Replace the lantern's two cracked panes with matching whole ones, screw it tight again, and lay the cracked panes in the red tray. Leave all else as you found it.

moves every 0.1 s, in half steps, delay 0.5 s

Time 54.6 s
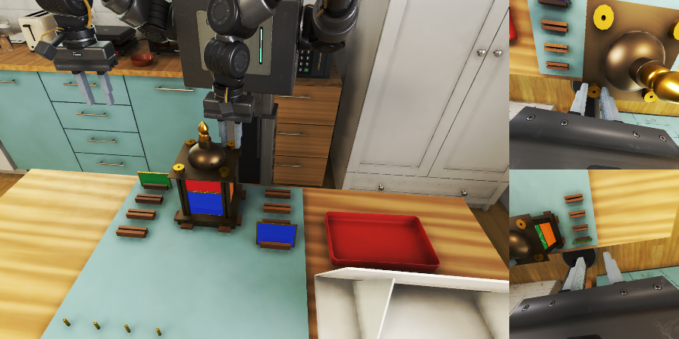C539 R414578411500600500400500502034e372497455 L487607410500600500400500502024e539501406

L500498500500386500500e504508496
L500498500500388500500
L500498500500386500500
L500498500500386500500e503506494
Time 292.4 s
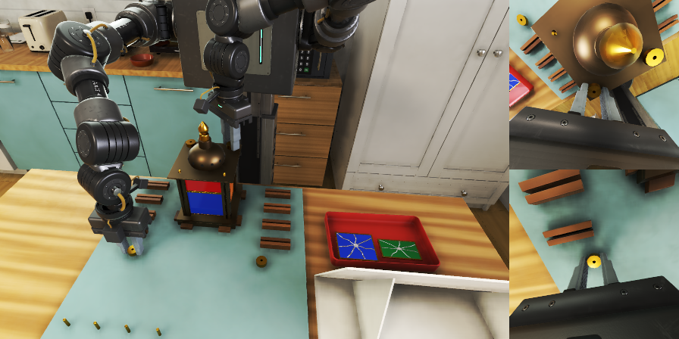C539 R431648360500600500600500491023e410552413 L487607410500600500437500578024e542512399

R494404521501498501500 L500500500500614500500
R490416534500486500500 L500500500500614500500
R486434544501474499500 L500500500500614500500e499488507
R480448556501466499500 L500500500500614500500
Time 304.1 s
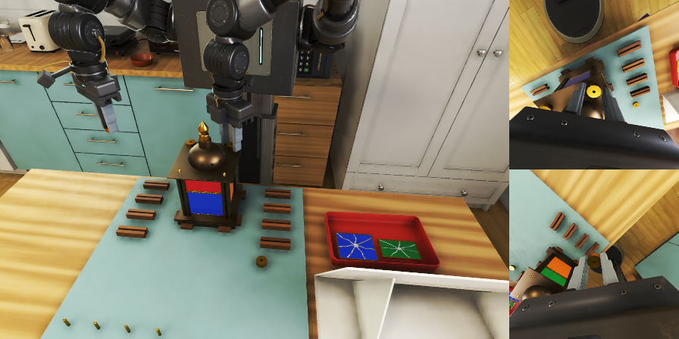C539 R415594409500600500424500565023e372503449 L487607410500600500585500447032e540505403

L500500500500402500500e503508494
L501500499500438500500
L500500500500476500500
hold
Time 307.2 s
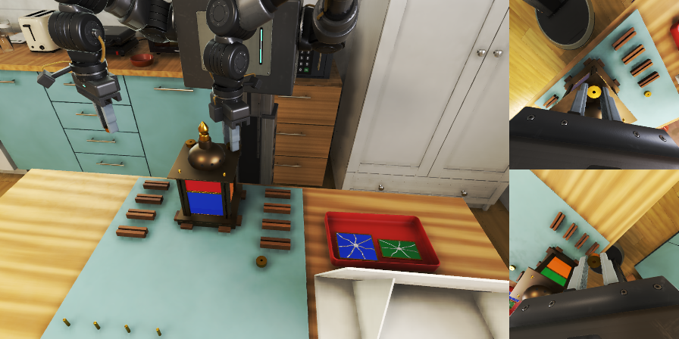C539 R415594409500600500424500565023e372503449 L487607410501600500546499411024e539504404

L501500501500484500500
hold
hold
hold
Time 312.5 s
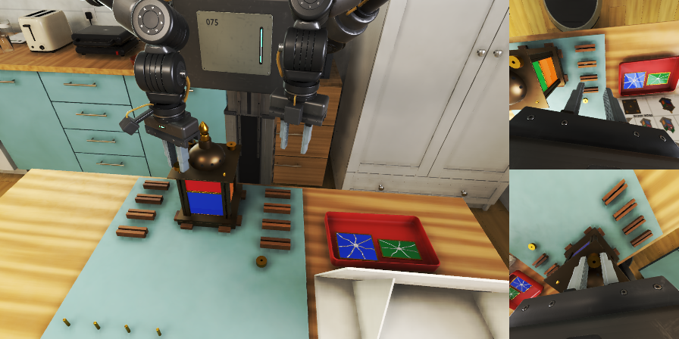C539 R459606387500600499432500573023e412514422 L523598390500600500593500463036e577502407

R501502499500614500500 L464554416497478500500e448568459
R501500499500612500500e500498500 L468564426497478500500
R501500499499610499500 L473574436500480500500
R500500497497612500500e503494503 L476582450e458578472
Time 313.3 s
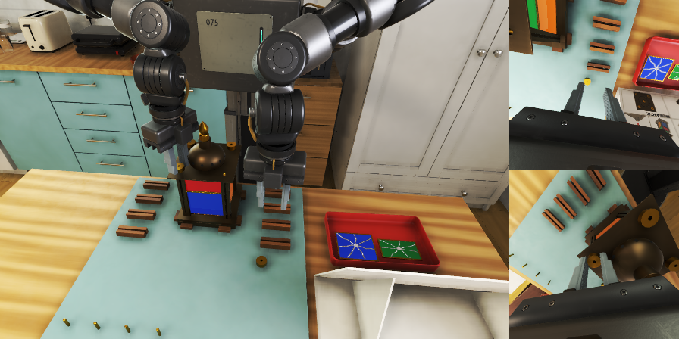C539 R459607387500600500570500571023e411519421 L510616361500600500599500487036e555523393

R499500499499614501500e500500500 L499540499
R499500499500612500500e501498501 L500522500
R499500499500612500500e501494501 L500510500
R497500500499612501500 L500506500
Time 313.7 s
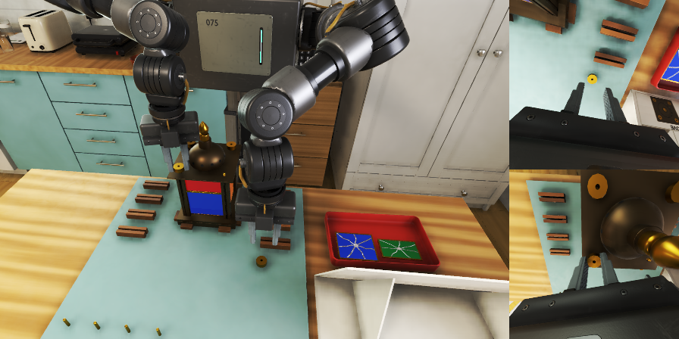C539 R459607387500600500600500498023e411518421 L507634354500600501600500491036e549538389

R497500500499612501500e501496501
R497500500500612500500
R497500500500612500500e501498501
R497500500500614500500e501498501
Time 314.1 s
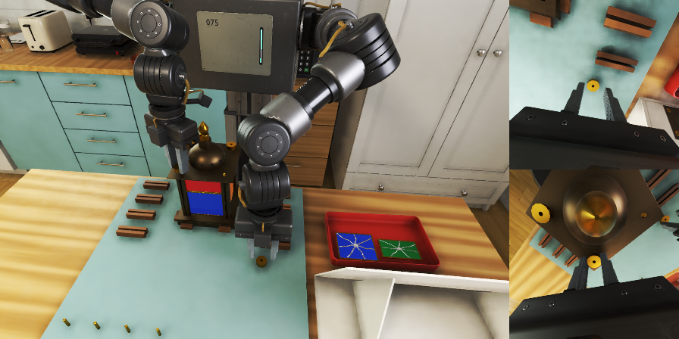C539 R459607387500600500559500419023e410518421 L507642354500600500600500491036e549542388

R497500500500614500500e500500500
R499500501500614500500e500498500
R499500501500612500500
R499500501500612500500e496512496
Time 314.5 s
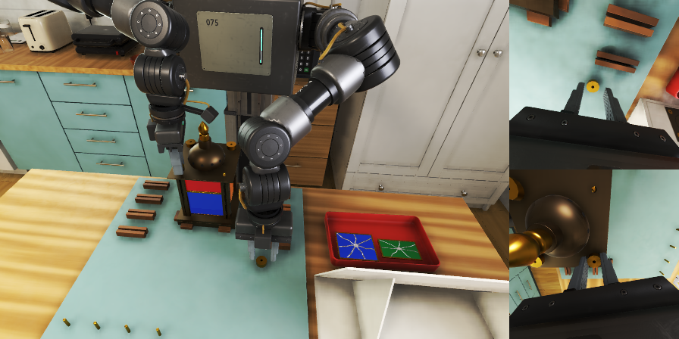C539 R459607387500600500493500400023e410519421 L507642353500600500600500491036e549543388

R499500501500604500515e500500500
R500500503500566500509
R500500503500526500500
hold
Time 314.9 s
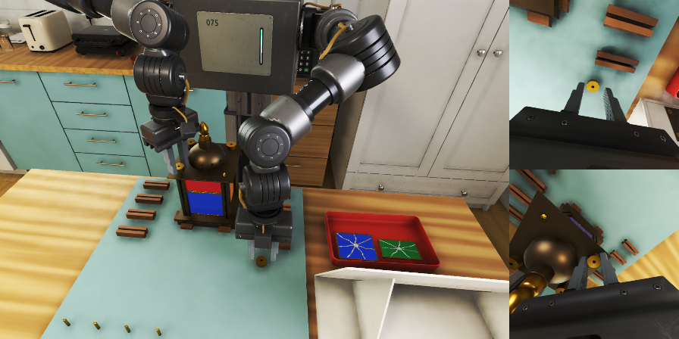C539 R459607387500600500416500446023e410519421 L507642353500600500600500491036e549542388

R499500499500492500500
R500500500500454500500e506486505
R500498500500412500500
R501498501500390500500
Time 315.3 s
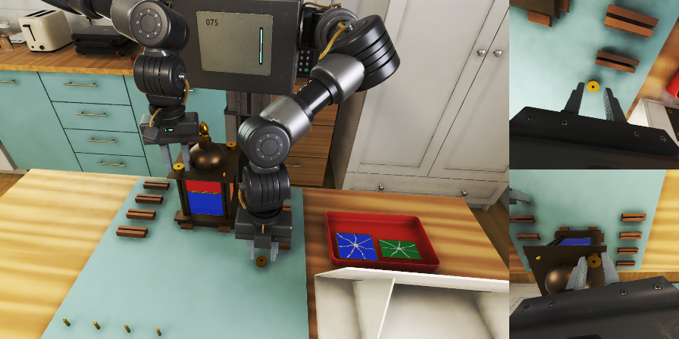C539 R459607387500600500400500492032e410519420 L506642354500600500600500491036e549543388

R500500503500386500500e513476510
R500500500500384500500
R500498500500386500500
R500498500500388500500
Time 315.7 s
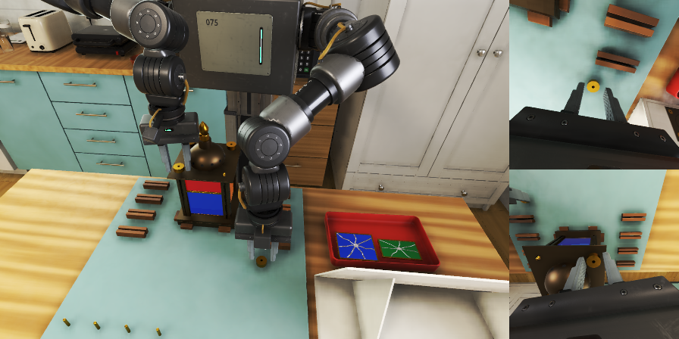C539 R459607387500600500404500472032e411517421 L506643353500600500600500491036e549543388

R500500500500386500500e517474511
R500500500500386500500
R500500500500386500500
R500500500500386500500
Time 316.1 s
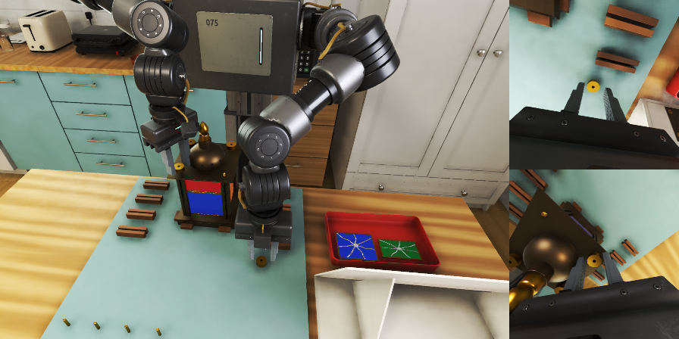C539 R459607387500600500465500406032e413513423 L506642353500600500600500491036e549543388

R500500500500388500500
R500498500500388500500e507488507
R499498501500386500500e500496503
R499500501500388500500
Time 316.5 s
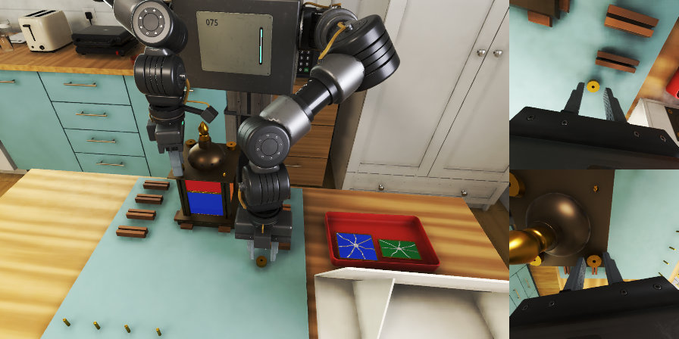C539 R459607387500600500545500411032e417508425 L507642353500600500600500491036e549543388

R500500500500386500500e496502499
R500500500500386500500
R500500500500386500500e496502499
R500500500500388500500
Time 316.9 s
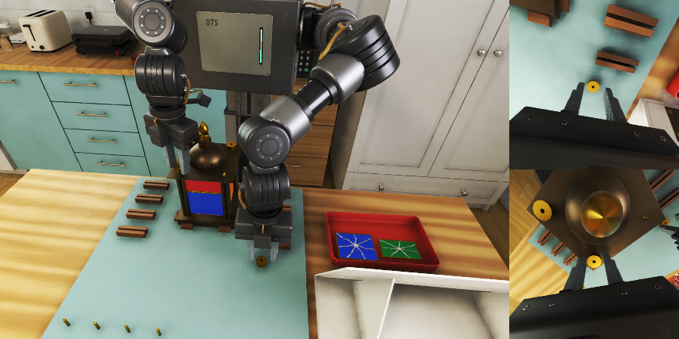C539 R459607387500600500593500462032e419506426 L506642353500600500600500491036e549543388

R500500500501386499500e496504499
R500498500500388500500
R500498500500388500500e499502499
R500500500500386500500e497504497
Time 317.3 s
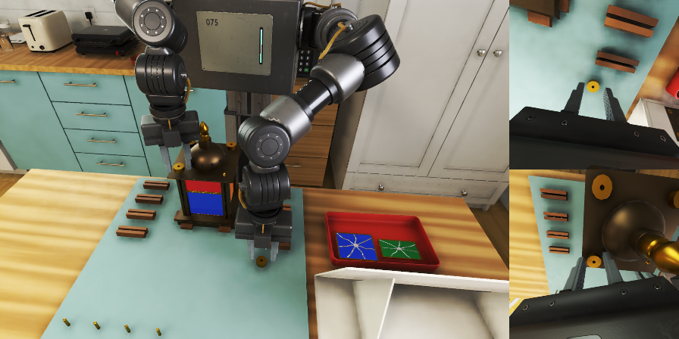C539 R459607387499600500591500542032e419505426 L506642353500600500600500491036e549542388

R500500500500386500500e499502499
R499500499500388500500e501500501
R500500500500388500500e503500500
R500500500500386500500
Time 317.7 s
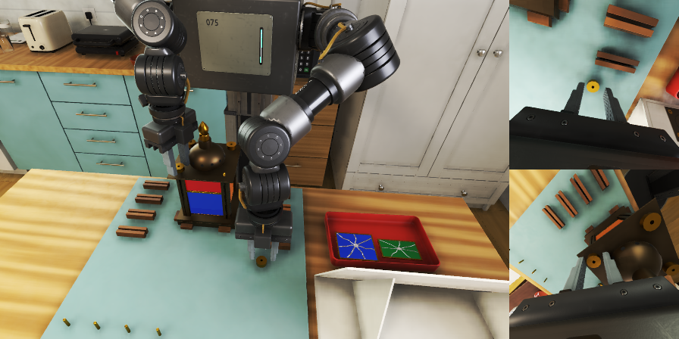C539 R459607387500600500531500595032e419505427 L506642353500600500600500491036e549542388

R500498500500392500500
R501500501500432500500
R501500501
R500500500500496500500
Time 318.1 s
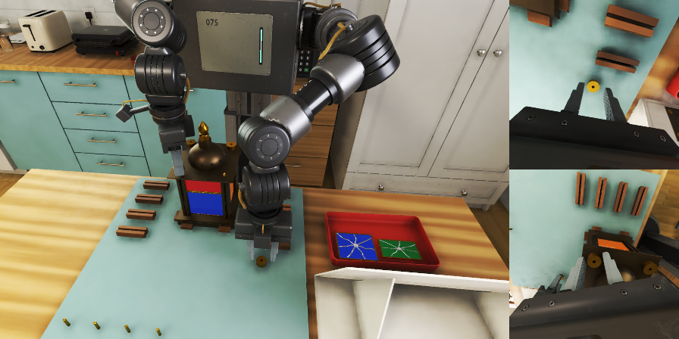C539 R459607387500600500443500582032e419506427 L506643353500600500600500491036e549543388

R499500501500500500483
R499500501
hold
hold
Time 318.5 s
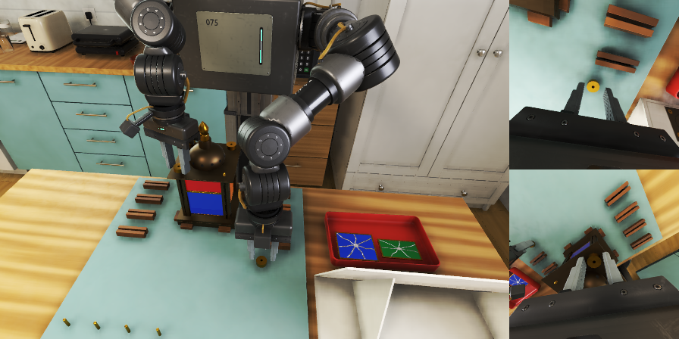C539 R459607387500600500410500544032e421503428 L507642354500600500600500491036e549543388

hold
hold
hold
R500500500501500501490
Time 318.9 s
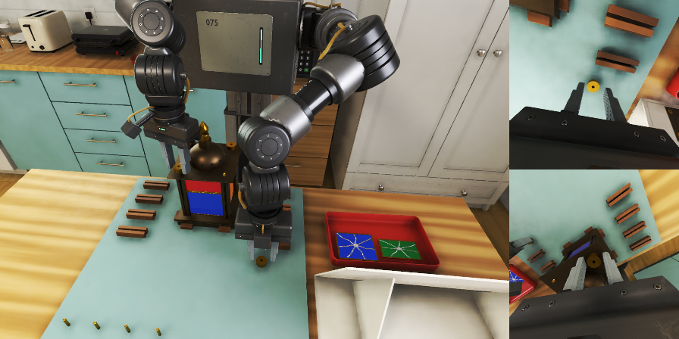C539 R459607387500600500410500543023e421503428 L506642353500600500600500491036e549543388

hold
hold
R500500500500500500500
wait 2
R500500500500544500500 L497510500
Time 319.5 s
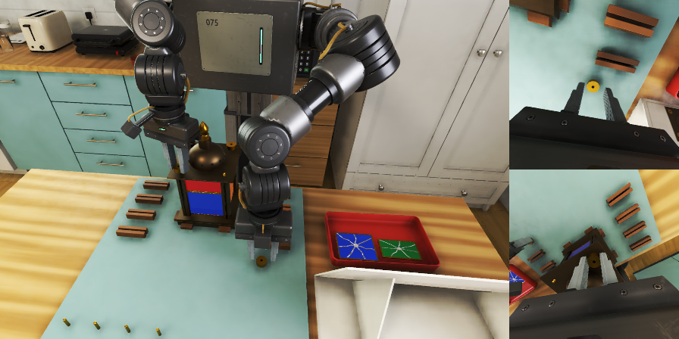C539 R459607387500600500410500544022e421503428 L506642353500600500600500491036e549543388

R500500500500590500500 L497520500
R500500500500610500500 L497524500
R500500500500612500500 L499520499500500500464e503524497
R500500500500612500500 L500512500e506520497
R500500500500612500500 Le504510498
R500500500500612500500 L500502500
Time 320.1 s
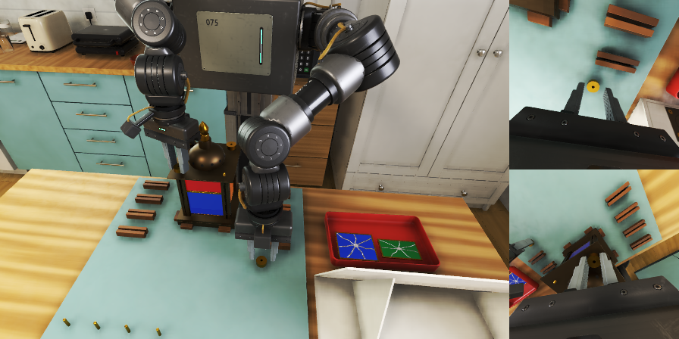C539 R459607387500600500421500561022e419505427 L506644354500600500600500491036e548544388

R500500500500610500500
R500500500500612500500
R500500500500612500500e490518493
R500500500500612500500
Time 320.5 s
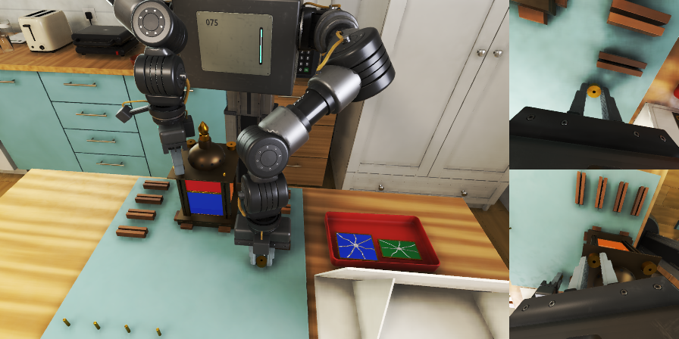C539 R459607387500600500490500599022e415510424 L506647353500600500600500491024e548548388

R500500500500610500500
R500500500500610500500
R500500500500612500500e497514494
R500500500500612500500e500500500
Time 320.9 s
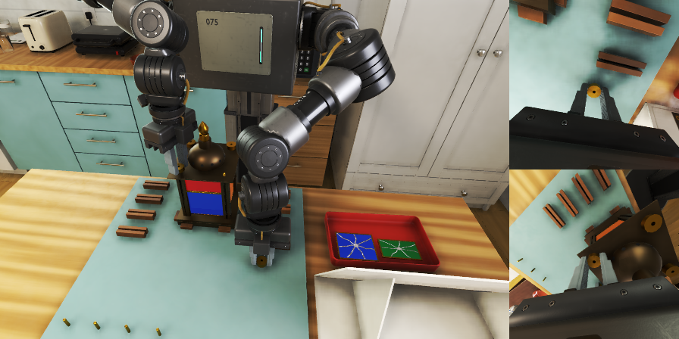C539 R459607387500600500565500576022e412514422 L506647353500600500600500491024e548548388

R500500500500612500500
R500500500500612500500e501498501
R500500500500612500500
R500500500500612500500e501498501
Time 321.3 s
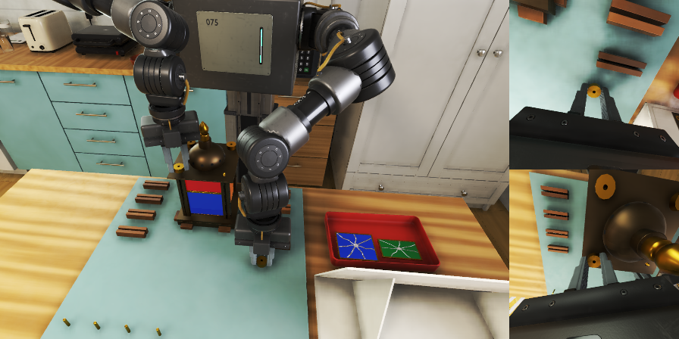C539 R459607387500600500600500507022e410518421 L506647353500600500600500491024e548548388

R499500499500612500500e500498500
R500500500500610500500e501500499
R500500500500610500500e503498500
R500500500500612500500e501498501
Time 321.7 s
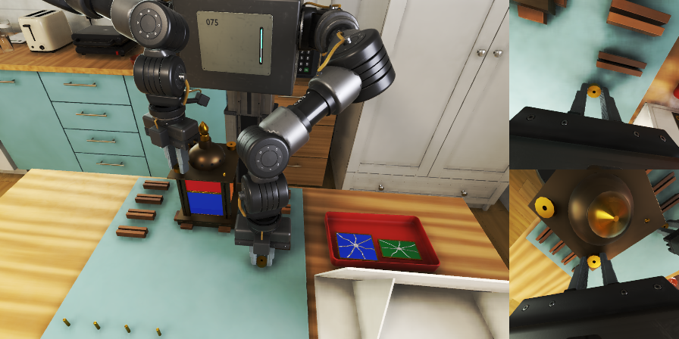C539 R459607387500600500566500425022e410519421 L506647353500600500600500491024e548548388

R500500500500610500500e501496501
R500500500500610500500
R500500500500612500500e501498501
R500500500500612500500
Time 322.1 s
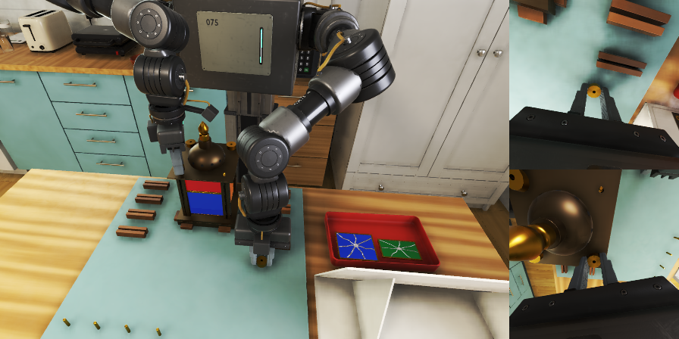C539 R459607387500600500502500400022e411518421 L506647353500600500600500491024e548548388

R500500500500604500515e497508497
R500500500500568500510
R500500500500526500500
hold
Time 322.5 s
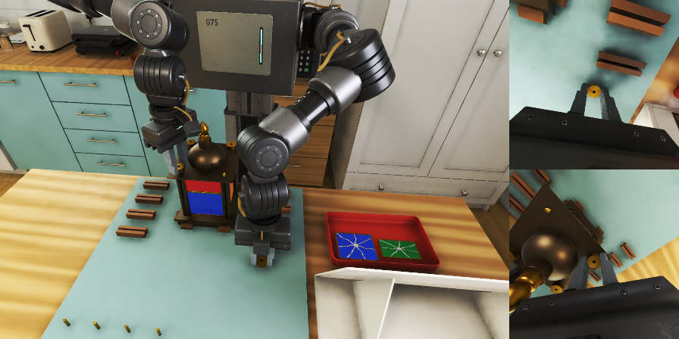C539 R459607387500600500429500429022e411519421 L506647353500600500600500491024e548548388

R500500500500494500500
R499500501500454500500
R497500500500412500500
R500498500500390500500e512476508
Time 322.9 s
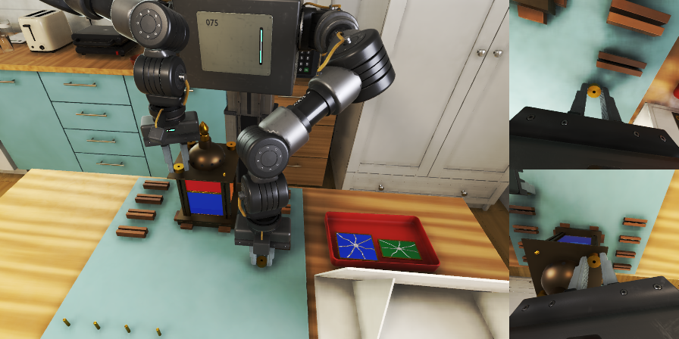C539 R459607387500600500402500481030e410520420 L506647353500600500600500491024e548548388

R501498499500386500500
R500500500500388500500
R500500500500386500500e516476509
R500500500500386500500
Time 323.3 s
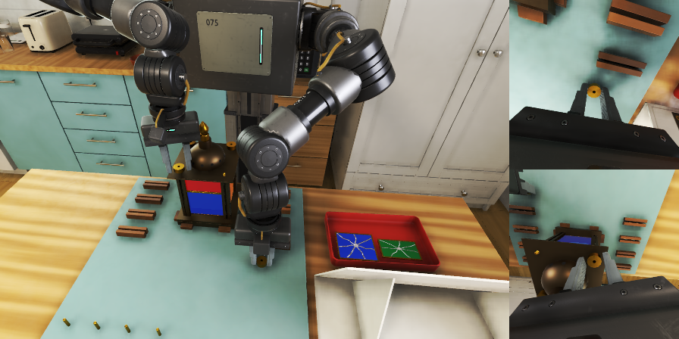C539 R459607387500600500408500461032e410519421 L506647353500600500600500491024e548548388

R500500500500386500500
R500500500500386500500
R499500499500386500500e519474512
R499500499500386500500
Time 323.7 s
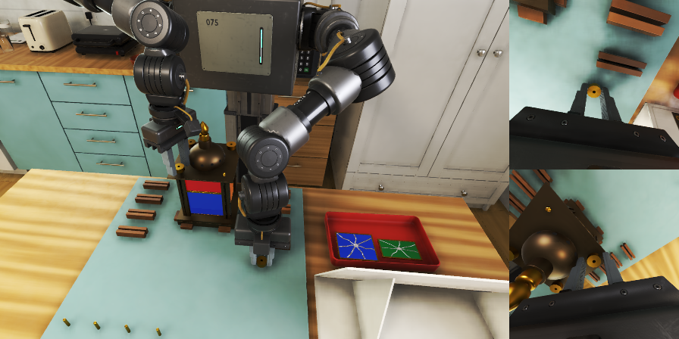C539 R459607387500600500465500406032e413514423 L506647353500600500600500491024e548548388

R500498500500386500500
R501500501500386500500
R500500500500386500500e507492504
R499500499500386500500e496502499
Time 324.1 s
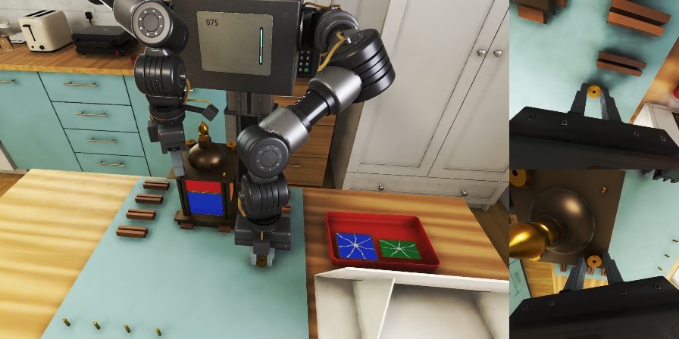C539 R459607387500600500545500411032e416509425 L506647353500600500600500491024e548548388

R499500499500388500500
R499500499500388500500e497500500
R500500500500386500500
R500500500500386500500e496502499
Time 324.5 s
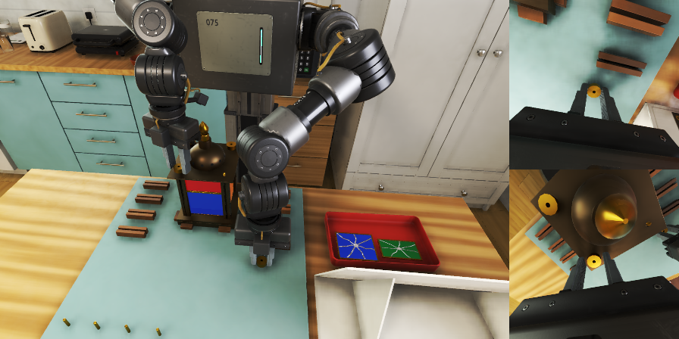C539 R459607387500600500596500473032e419505427 L506647353500600500600500491024e548548388

R500500500500386500500e494506497
R500500500501388499500
R499500499501386499500e500500500
R500500500500386500500e500500500
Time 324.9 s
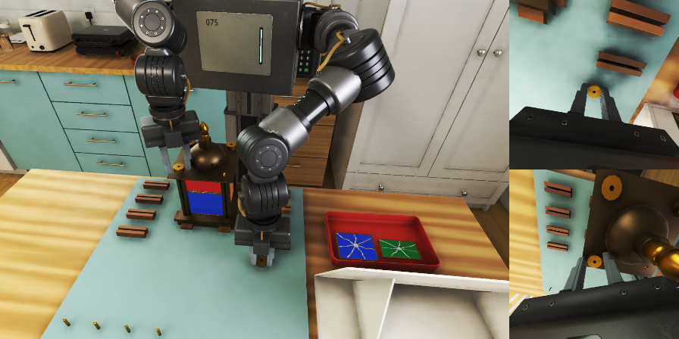C539 R459607387500600500586500552032e419505427 L506647353500600500600500491024e548548388

R500500500500388500500e497504497
R500500500500388500500
R500500500500386500500
R500500500500386500500
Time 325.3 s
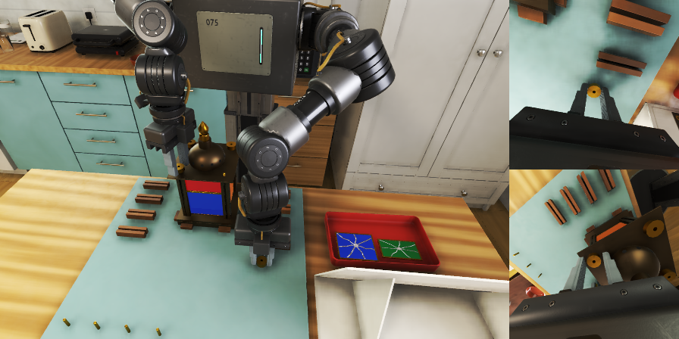C539 R459607387500600500520500598032e419506427 L506647353500600500600500491024e548548388

R500500500500392500500
R500500500500432500500
hold
hold
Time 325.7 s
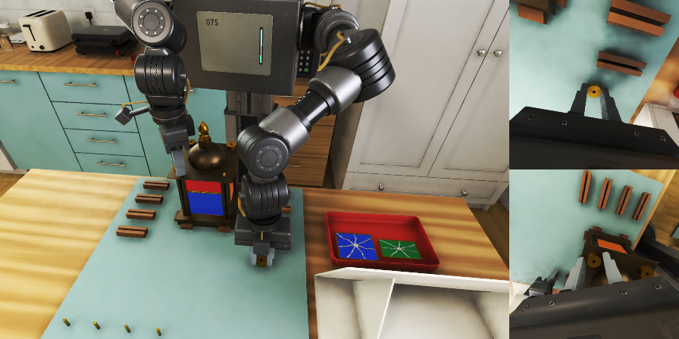C539 R459607387500600500442500582032e420504427 L506647353500600500600500491024e548548388

R500500500500500500483
hold
hold
hold
